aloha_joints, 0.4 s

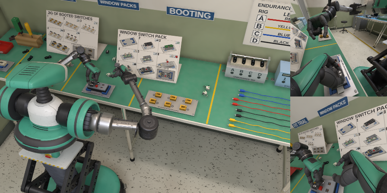R joints 55 81 -41 125 91 -32 59, 518 -152 143, 3 82 -57, 100 -5 -1, 17, tips 15 25 124, 15 69 126, 7 44 74, -10 40 66, -21 39 59. L joints 73 15 -48 73 99 -100 -27, 474 -10 56, -56 1 -83, 2 100 0, 11, tips 16 -27 124, 15 -63 125, 7 -45 63, -10 -43 56, -22 -41 51. Torso joints 154. Base. Camera -587 -797 1338, 61 25 -75, 31 -95 -6
[1.276, 0.269, -0.841, 1.269, 1.732, -1.746, -0.475, 0.12, 0.016, -0.027, 0.124, 0.015, -0.063, 0.125, 0.007, -0.045, 0.063, -0.010, -0.043, 0.056, -0.022, -0.041, 0.051, 0.954, 1.408, -0.719, 2.179, 1.592, -0.552, 1.038, 0.17, 0.015, 0.025, 0.124, 0.015, 0.069, 0.126, 0.007, 0.044, 0.074, -0.010, 0.040, 0.066, -0.021, 0.039, 0.059, 0.154, 0.000, 0.000, 0.000]

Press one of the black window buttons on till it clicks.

[1.279, 0.273, -0.837, 1.275, 1.735, -1.752, -0.468, 0.15, 0.016, -0.025, 0.124, 0.015, -0.065, 0.125, 0.007, -0.045, 0.063, -0.010, -0.043, 0.056, -0.021, -0.041, 0.052, 0.955, 1.408, -0.719, 2.179, 1.592, -0.552, 1.038, 0.21, 0.015, 0.022, 0.125, 0.015, 0.071, 0.126, 0.007, 0.044, 0.074, -0.010, 0.040, 0.066, -0.021, 0.039, 0.059, 0.154, 0.000, 0.000, 0.000]
